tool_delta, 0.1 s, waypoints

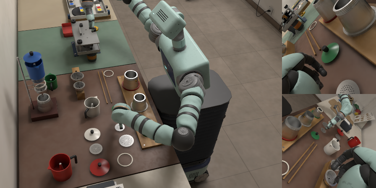R -232 919 1425, 0 100 0, 20 0 -98, 36, tips 13 6 95, 13 73 95, 5 37 62. L -59 1133 940, 0 100 0, 28 0 -96, 34, tips 13 -7 93, 13 -71 94, 5 -37 62. Base. Camera 1177, 3 70 71, 100 -4 0

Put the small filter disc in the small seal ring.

R500500500500500500501t500499500i500499500m500500500 L502501537499500502501t500500500i500501500m500500499 B500500500
